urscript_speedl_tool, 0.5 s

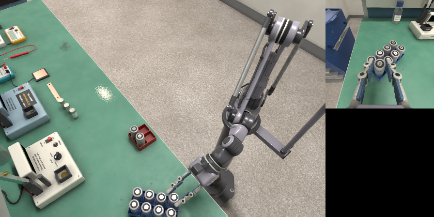R 43 761 214, -70 55 -45, -55 -1 84, 32. Camera 871, 0 81 59, 100 0 0

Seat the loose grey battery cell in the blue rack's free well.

speedl(in_tool([-0.043, 0.000, 0.029, 0.00, 0.00, 0.00]), a=5)
rq_move(197)
